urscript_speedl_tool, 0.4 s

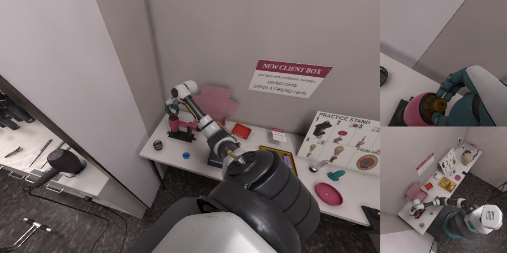R -108 531 605, 0 100 0, -90 0 43, 25, tips 15 27 124, 24 67 125, 6 67 125, -10 41 60, -22 40 55. Base. Head -45 47. Camera 738, 0 73 68, 100 0 0

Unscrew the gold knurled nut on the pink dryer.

speedl(in_tool([0.000, -0.001, 0.000, -0.01, 0.00, 1.99]), a=5)
rq_move(188)
set_thumb([0.000, 0.000, 0.000])
set_index([0.000, 0.000, 0.000])
set_middle([0.000, 0.000, 0.000])
set_ring([0.000, -0.001, 0.008])
set_little([0.002, -0.004, 0.006])
set_base([0.000, 0.000, 0.000])
set_head([0.00, 0.00])
